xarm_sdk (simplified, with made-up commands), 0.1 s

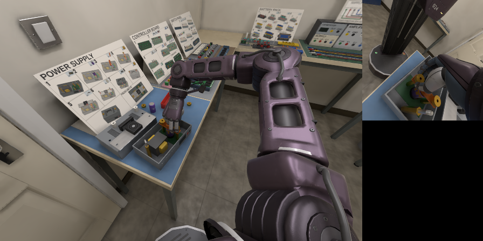R 429 -209 85, 0 0 -100, -64 77 0, 18, tips 12 24 104, 20 54 105, 5 54 105, -9 36 47, -18 35 43. Base. Head -31 46. Camera 120 -44 482, 60 -36 -72, -51 -86 0
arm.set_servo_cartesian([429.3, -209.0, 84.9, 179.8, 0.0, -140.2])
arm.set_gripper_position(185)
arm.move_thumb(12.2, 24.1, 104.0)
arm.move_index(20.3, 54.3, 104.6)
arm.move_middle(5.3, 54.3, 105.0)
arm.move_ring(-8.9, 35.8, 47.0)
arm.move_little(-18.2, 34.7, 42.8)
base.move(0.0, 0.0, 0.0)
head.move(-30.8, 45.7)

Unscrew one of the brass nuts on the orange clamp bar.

arm.set_servo_cartesian([428.7, -209.0, 87.3, 179.7, 0.0, -149.3])
arm.set_gripper_position(168)
arm.move_thumb(12.2, 23.6, 104.0)
arm.move_index(20.3, 54.8, 104.6)
arm.move_middle(5.2, 54.8, 105.0)
arm.move_ring(-9.1, 36.0, 46.6)
arm.move_little(-17.8, 34.7, 42.8)
base.move(0.0, -0.1, 0.0)
